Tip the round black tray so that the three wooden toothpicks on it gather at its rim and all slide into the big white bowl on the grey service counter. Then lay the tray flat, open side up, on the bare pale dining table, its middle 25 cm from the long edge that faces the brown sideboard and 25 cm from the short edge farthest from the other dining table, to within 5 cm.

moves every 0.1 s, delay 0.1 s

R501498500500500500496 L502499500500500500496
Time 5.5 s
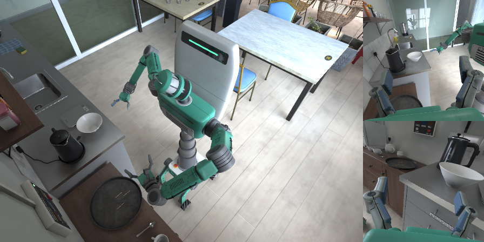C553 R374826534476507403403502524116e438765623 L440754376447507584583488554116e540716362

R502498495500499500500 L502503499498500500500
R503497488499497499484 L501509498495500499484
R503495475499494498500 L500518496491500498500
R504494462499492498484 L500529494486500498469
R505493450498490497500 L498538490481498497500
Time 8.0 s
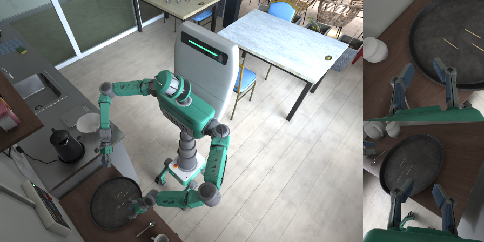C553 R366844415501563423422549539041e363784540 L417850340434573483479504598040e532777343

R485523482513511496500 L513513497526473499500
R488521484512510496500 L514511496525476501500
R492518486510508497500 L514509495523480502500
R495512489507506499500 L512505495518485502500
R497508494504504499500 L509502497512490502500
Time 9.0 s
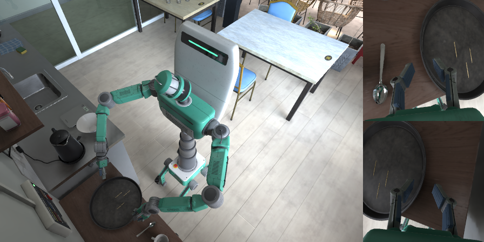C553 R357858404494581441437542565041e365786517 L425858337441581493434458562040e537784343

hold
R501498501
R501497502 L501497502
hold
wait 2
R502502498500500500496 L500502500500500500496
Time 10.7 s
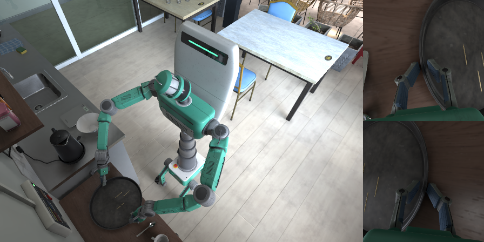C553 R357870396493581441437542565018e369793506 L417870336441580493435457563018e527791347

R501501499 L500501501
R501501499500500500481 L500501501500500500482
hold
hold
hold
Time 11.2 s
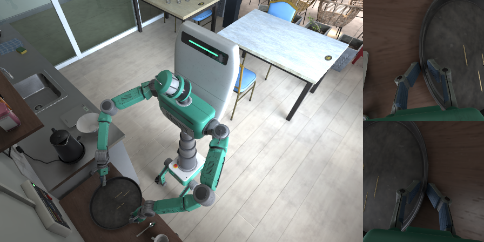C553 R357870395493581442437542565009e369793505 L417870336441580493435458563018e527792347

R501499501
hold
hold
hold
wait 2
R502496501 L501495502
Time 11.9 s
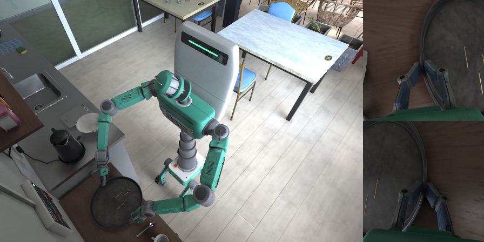C553 R357870395493581442438543566006e369793505 L417870336441580493434457562005e527792347

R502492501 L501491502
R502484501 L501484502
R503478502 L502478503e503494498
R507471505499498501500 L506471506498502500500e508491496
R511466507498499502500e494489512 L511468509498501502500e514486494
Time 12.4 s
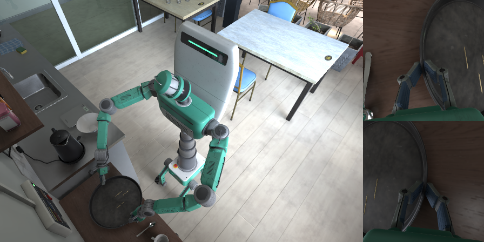C553 R357866395493581442437542566007e368790507 L417865336441580493435457562007e528789346

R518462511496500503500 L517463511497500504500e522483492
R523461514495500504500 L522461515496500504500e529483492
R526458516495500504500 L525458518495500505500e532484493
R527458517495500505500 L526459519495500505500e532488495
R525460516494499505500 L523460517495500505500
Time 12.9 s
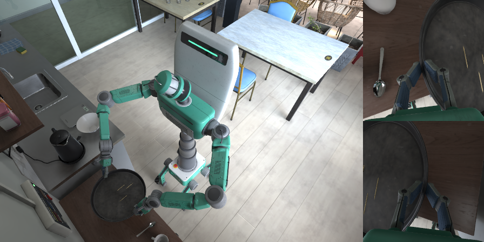C553 R367846402488576436434542563009e364782518 L427846342436576487437458566008e543780341

R521463514494499505500 L519463515495501506500
R515467511494499505500 L513467514495501506500
R511469509494500505500 L508470512495501506500
R508472507494499505500 L504472511494501506500
R506473506493498506500 L503473510494501506500
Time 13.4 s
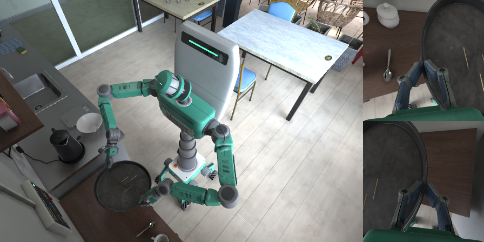C553 R376827409480568429430541559006e363777528 L436827349429567480442459570005e556775340

R506473507493498506500 L502473510494501506500
R506473507494498506500 L502474510494502506500
R506473506495498506500 L502473510494502506500
R506474506494498506500 L502473510493502505500
R506473506494498506500 L502473510493502505500
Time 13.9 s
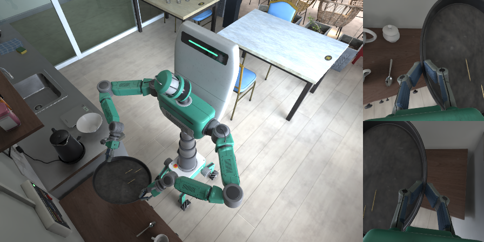C553 R378814413473556422426540554006e362775534 L438814353422556473446459573005e561774340

R506473507494498507500 L502473511493502506500
R507473506494498507500e499498507 L502473511493502506500
R507474506495498506500e500499505 L502474510493502505500
R506473506495498506500 L502473510494502505500
R506473506494498507500 L502473510494502505500
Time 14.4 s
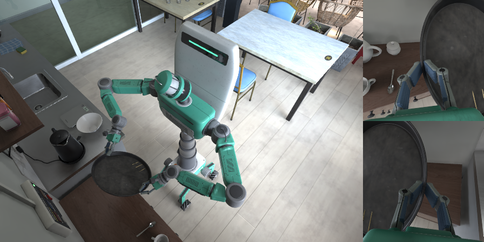C553 R380800417468544416422538550006e362773539 L440800357416543467450463578005e563772340

R506476505495498507500 L502477510494502505500
R506479504496498506500 L501480509494502504500
R505484502497498504500 L500485507495502502500
R504490501498498503500 L499490505497502501500
R504495500 L499494504
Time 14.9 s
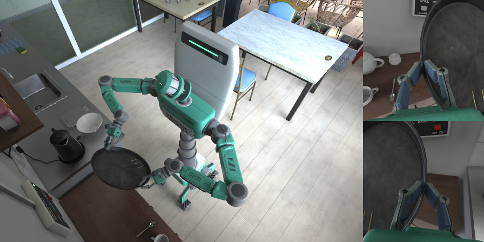C553 R381789420464533413419535546005e363771543 L442789360413533464453465581005e564769341

L499497504499502500500
hold
hold
hold
B500495498
B499486495
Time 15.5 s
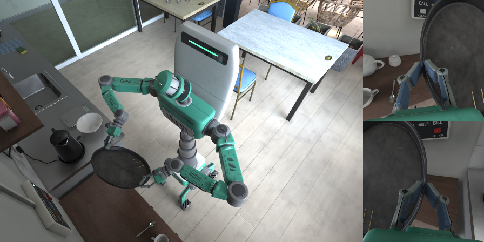C553 R381788420464532412418535546005e363771543 L442788360412532464454465582005e565769341

L497499505 B499476491
B499467487
B498458484
B497451481
B497445478
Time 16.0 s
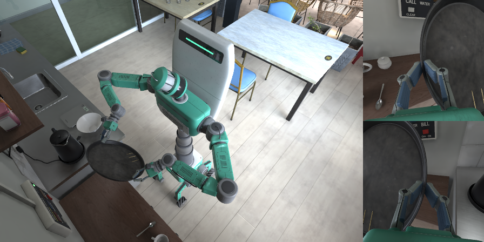C553 R370788435461532414420534549005e356771561 L428788372411531468457465583005e548769349

B496440476
B496436475
B496435474
B496433473
B495433473
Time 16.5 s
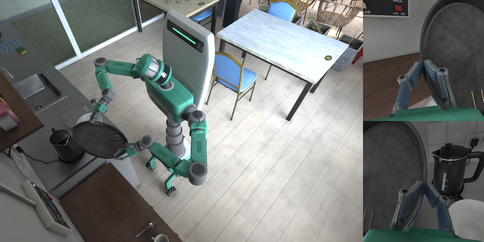C553 R344788474453532418425535556005e342771600 L396788407408532476465465587005e514769371

B495434474
B496438475
B497442477
B497447479
B497454481
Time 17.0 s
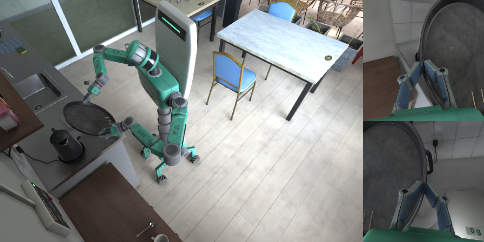C553 R320788518445531422431535563005e331771642 L366788446406532485474466590005e481769398

B498462484
B499470488
B499480492
B499490496
hold
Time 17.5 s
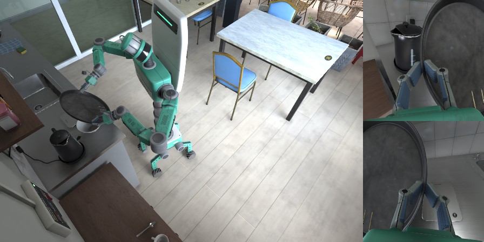C553 R309788543441531425434535567005e326771665 L351788469406532490478466591005e465769414

hold
hold
hold
R501499501
hold
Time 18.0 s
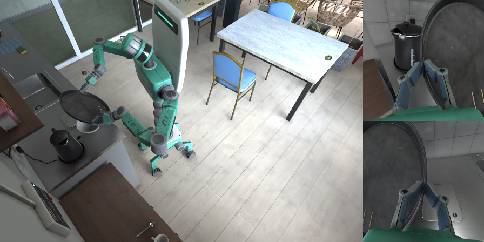C553 R310788542441532426434534567005e326771665 L352788467406531490479465591005e464770415

hold
hold
hold
hold
R498498494501498502500 L495498500498502501500
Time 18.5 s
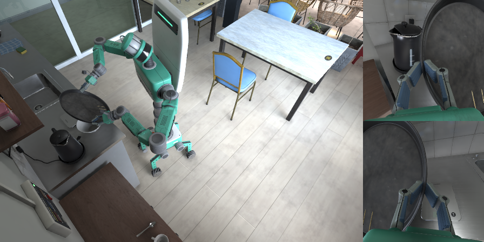C553 R310788543441532426434535567005e326771667 L351788468406531490479465591005e463769415

R492496490500498503500 L488497496497502502500
R484495484499498505500 L479495491496502503500
R477493478498498507500 L471493486495502506500
R471492474496498509500 L464493483494502508500
R469492472495498511500 L462493482493502510500
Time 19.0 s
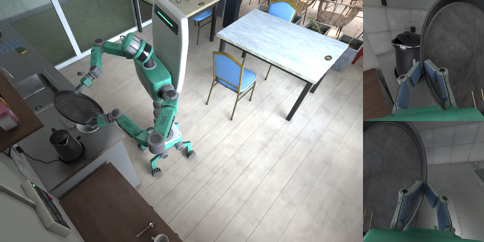C553 R300786536439524425432532566005e325772663 L341786462403524489482468593005e461770416

R472494474494498513500 L465494485492502512500
R478495478493498514500 L471495490491502513500
R488495484493498515500 L481495497491502514500
R498495491493498517500 L492495503490503515500
R510495497492498517500 L502495509490503515500
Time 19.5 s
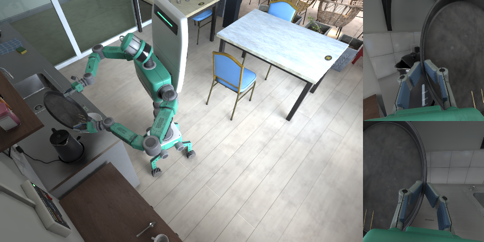C553 R285783527436499423425523562005e323781654 L326783453401498487488477597005e454780418

R517494502492498517500 L510494513490502515500
R522493505492498517500 L515493517489502515500
R525494507493498516500 L518494519489502515500
R527495508493498516500 L520496519490502515500
R528496509492498517500 L522496520490502515500
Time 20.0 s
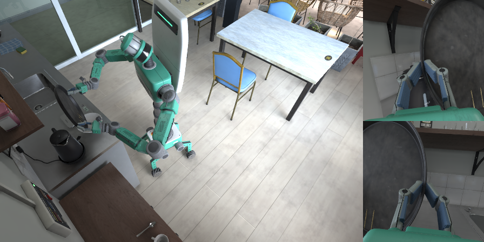C553 R293780532441468426420511559005e326795657 L333781457406467491494490599005e457794419

R528498510492498517500e508523502 L523497520489502515500e506522505
R529498510493499517500e508521502 L523498520489501515500
R529500510493499517500 L523500520490501515500
R529501510493499517500 L523501520490501515500
R528503510493499517500 L523503519489501515500
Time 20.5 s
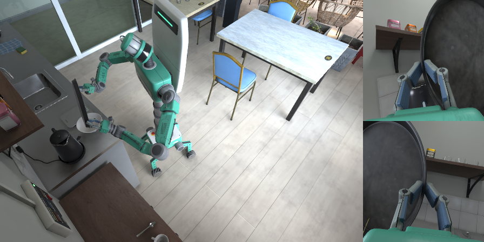C553 R306780539455441433419496558005e330806660 L347780464420440498495504600005e462804421

R527503510493500517500 L522503519489501515500
R526503510493500516500 L521503518489500515500
R525504509493500516500 L521504518490500514500e497511505
R524504509492500516500 L521504517490500514500
R524504509492500517500 L520505516490500515500
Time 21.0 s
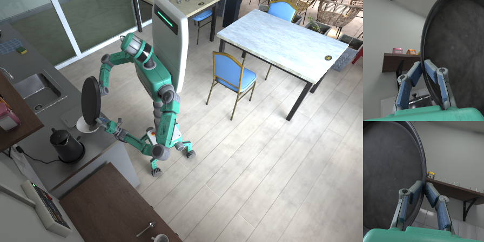C553 R319782546476420445422482560005e332810660 L360782472441420510492518598005e463809422

R523504509492500517500e501507492 L519504515490500515500
R522503508492500516500e501507492 L517504515490500514500
R520502507493500514500e500505492 L516503514491500513500
R517502505495500512500e499503493 L513502512492500511500
R513501503496500509500 L509500509494500508500
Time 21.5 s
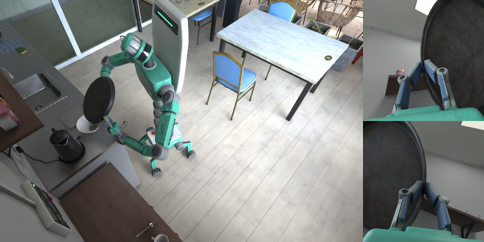C553 R330784552500409458428471563005e333813658 L370784477465409523486530594004e461811424

R509499501498501506500 L505499507496500505500
R505498499499501503500 L502499506
hold
L499499504499499500500
R503499497501501501500
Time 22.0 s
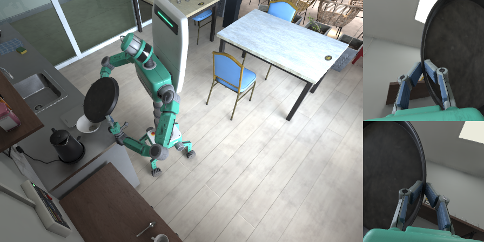C553 R332785553506408462430468564005e333813656 L373785478471408527484532593005e460812424

R502499497 L498499503499499499500
R499497496503501498500 L495497502500499497500
R496495494504501495500 L492495500502499494500
R491492491506501491500 L487492497504499490500
R485489488509502487500 L481489493507499486500e503498499
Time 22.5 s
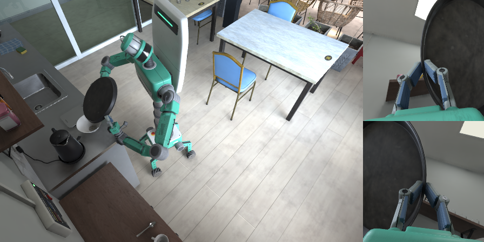C553 R330784552501409459429470563005e332813657 L371784477466409524485531594004e460811424

R479486484512502483500e500496505 L474486490509498481500e504497498
R474485482514503480500 L470486487511498477500e503494497
R471486481515503478500 L467486486512498475500
R469486479515502476500 L466487485513498475500
R469489479515501476500 L466490484513499474500
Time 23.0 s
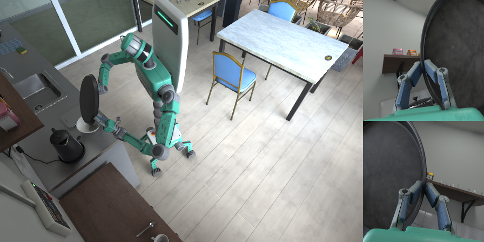C553 R315776544469425441422485561005e332809661 L355776469434425506493515599005e463808422

R471492480515501476500 L467492485513500474500
R472495481515501476500 L470494486513500474500
R475498483516500476500 L473498488513500474500
R482502487516500476500 L479502492513500475500
R489506492515500475500 L487506497513500475500
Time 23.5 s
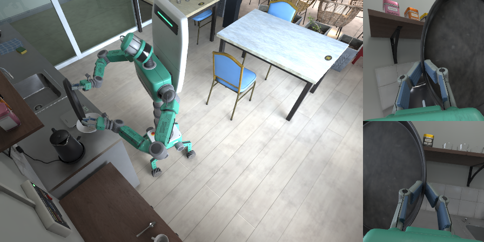C553 R299774535442464427420508560005e328799660 L339774460407464491494492599005e461797419

R499511498515500475500 L497510503513500475500
R509513503515500476500 L506513508513500475500
R518517508515500476500 L515517513513501475500
R523520511515499476500 L521520516514501475500
R525522512515499475500e500480503 L523522517514501474500e500481498
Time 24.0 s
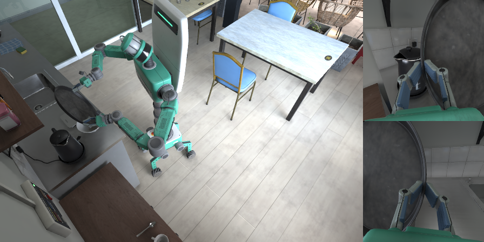C553 R301782537435513425430528566005e325782661 L341782462402513488484472595005e460780416

R525523513515499475500e500484500 L522523517514501474500e497483499
R523524511515499475500 L520524516514501475500
R521525510515499475500 L519524514514501475500
R519525508514499476500 L517525513514500476500
R517524507513499477500 L515524511513500477500
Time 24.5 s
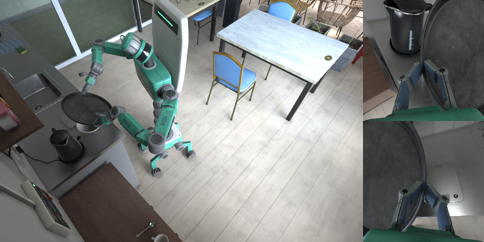C553 R313795544453559435447540575005e325773663 L353796469419559497467460586005e461770415

R515520506511499481500 L512520509511501480500
R512515505509499484500 L510515508509501484500
R509510503507499489500 L508510507507500489500
R507506501504499493500 L505506505504500493500
R505502500502499496500 L502502504
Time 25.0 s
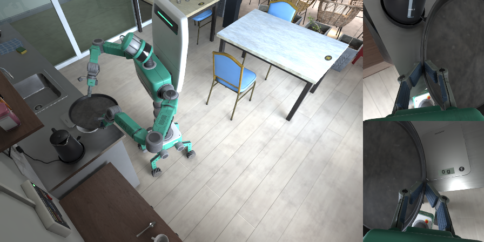C553 R318805547474580446459541581005e324770660 L359805472440580508455458579005e458768416

Re498506496 L501499503501501499500
Le498504500
hold
hold
L499498502
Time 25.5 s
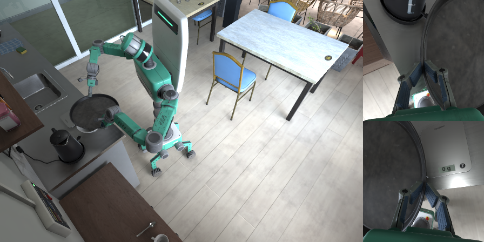C553 R318805547476581447460541582005e324772659 L359806472442581509454458578005e458768416

B495501494
B485505484
B475509472
B466513461
B458517452
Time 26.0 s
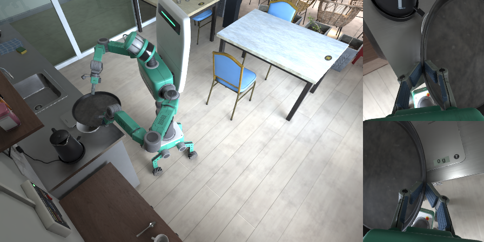C553 R325806557473581449466541584005e334772666 L360806480443581513459458581004e457768417

B450520445
B444523438
L503498501 B442525434
B440525431
B439525430
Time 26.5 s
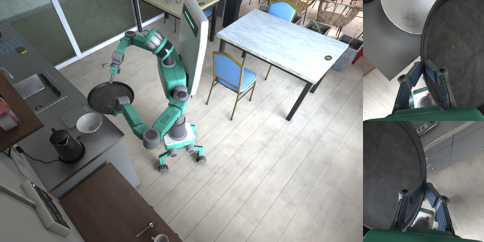C553 R357805587461581456485541590005e387772690 L374805504447581525478458588004e454768421

B441525432
B444524435
B448521441
B455518448
R500499497 B462515457
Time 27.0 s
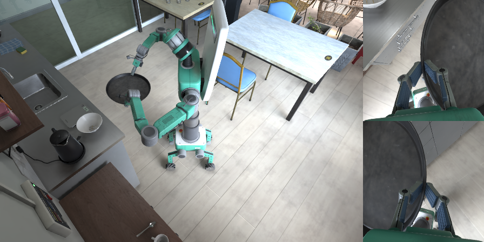C553 R397805611452581467508541591005e453772704 L394805525455581537500458591004e450768426

B471511467
B480507477
B491503489
B495499493
B489495487
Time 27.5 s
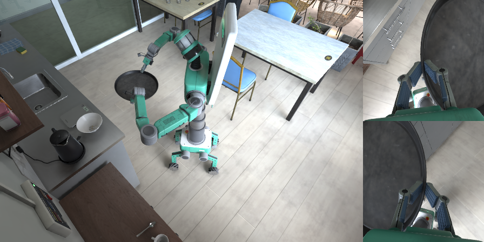C553 R414805617449581472516541590005e484772704 L402805532458581542509458590004e449768429

B478491475
B468487463
B459484452
B451482443
B445481436
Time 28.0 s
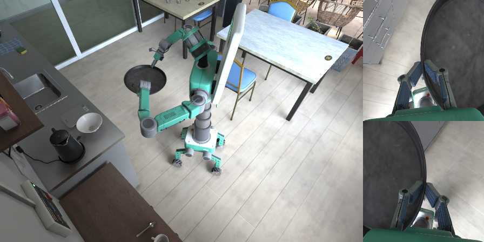C553 R439805636446582479528541587005e515772713 L416806554465581547521458588004e448768443

B441479431
B439479428
B438479427
B439479428
B443479433
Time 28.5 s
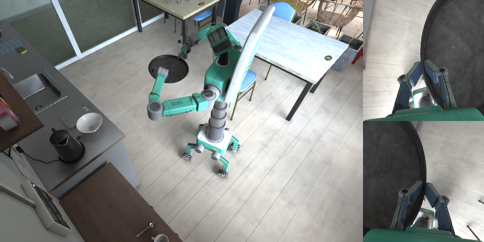C553 R498805664442581494550541576005e589772717 L454805591478581554544458580004e455768474

B448481439
B455484446
B464487456
B473489467
B483493480
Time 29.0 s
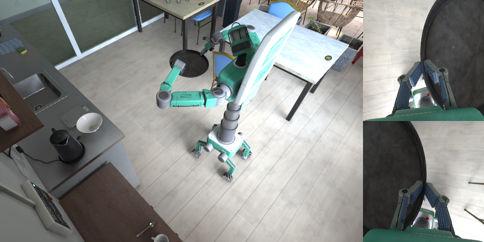C553 R547805673442581506565542564005e650772705 L489805611489581558559459569004e467768497

R496499497500499500500 B493496491
R496499497 B498494493
B496486485
B491475473
B486465463
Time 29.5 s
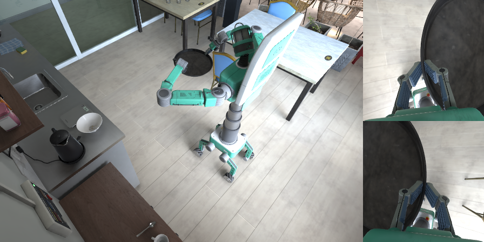C553 R557805676443582510569540560005e666772702 L496806617494581559563457565005e470768505

B482456454
B479450445
B477446439
B474443434
B473442432
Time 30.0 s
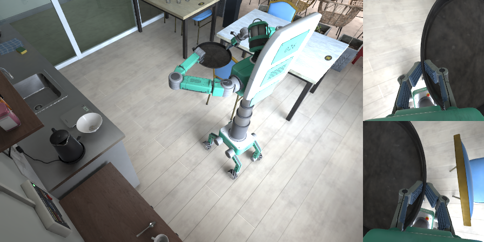C553 R612806696445581520579542545005e720773699 L540806651505581558575458552005e489768544

B473441431
B474443432
B475445435
B477449441
B480454449
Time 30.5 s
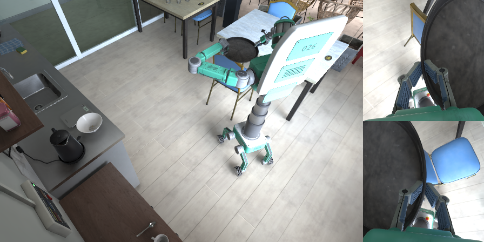C553 R681805703452581534588542524005e784772679 L600805677519581555586459531005e522768586

B484462457
B488471467
B492481478
B497491489
B501495493
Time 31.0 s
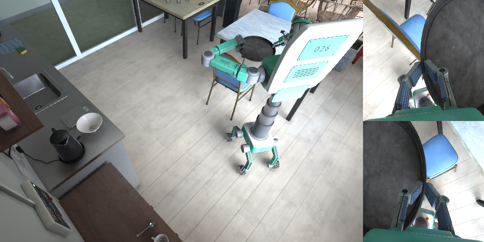C553 R717805699457581540590542512005e819772660 L633805684526581553589459520004e546769606

B506490487
B511480477
B516469466
B520459455
B524452447
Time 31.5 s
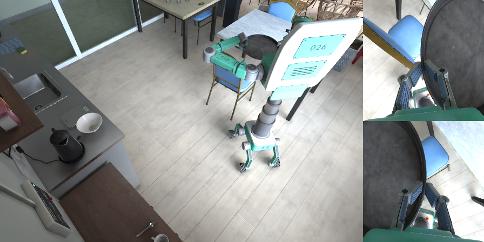C553 R733805703462582544592540505005e833772656 L648806696532580550590457512005e557768623

B526447440
B527444435
B528443432
B529443431
B528444432
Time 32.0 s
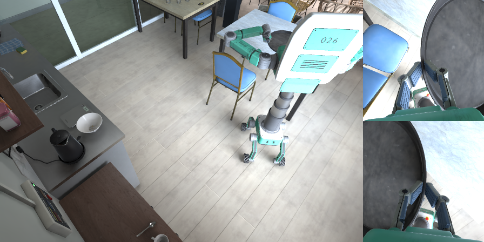C553 R797805709472581551589541482005e879773638 L712805721542581541590458490005e603768672

B526445435
B524450441
B522455447
B519462455
B515471466
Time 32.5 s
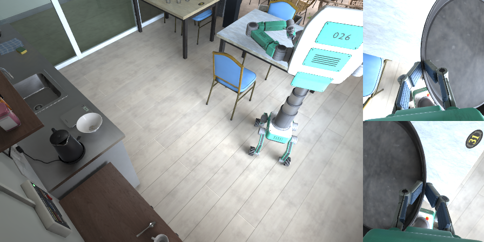C553 R852806699484581556583542463005e916772612 L773805731550581531586459470005e656768708

B511481477
B505491488
hold
hold
hold
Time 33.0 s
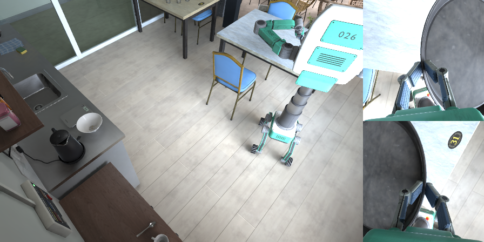C553 R865805695488581557581541458005e927772603 L788805731552581528584458464004e674769717

hold
hold
hold
hold
hold
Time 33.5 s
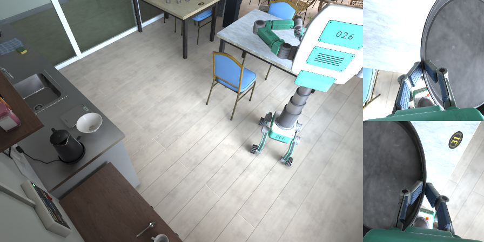C553 R865805695488581557581541458005e927772602 L788806731552581527584458465005e675768717

hold
R499499500500500500500 L499499500500500500500
R500503502 L500504502
R502510506 L502510506
R504519512499500500500 L505519512499500500500
